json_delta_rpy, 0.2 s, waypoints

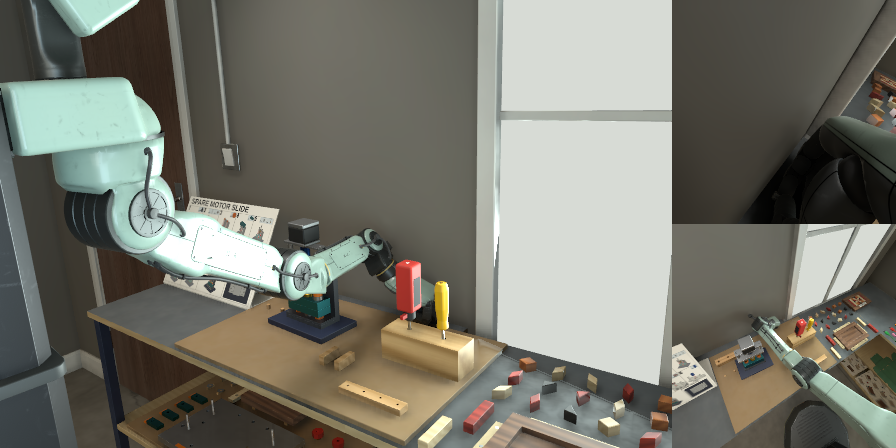R 856 79 -1, 22 7 -97, 33 -95 0, 0, tips 22 47 128, 25 64 130, 8 53 83, -13 49 74. Base. Camera -233 -786 641, 66 71 -26, 72 -69 -6

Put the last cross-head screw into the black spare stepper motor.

{"arm": {"position": {"x": 0.1, "y": 0.0, "z": 0.1}, "thumb": {"thumb_x": 0.5, "thumb_y": 2.2, "thumb_z": -1.4}, "index": {"index_x": 0.5, "index_y": -2.5, "index_z": -1.5}, "middle": {"middle_x": 0.0, "middle_y": 0.0, "middle_z": -4.0}, "ring": {"ring_x": 0.0, "ring_y": 1.0, "ring_z": -3.0}}}
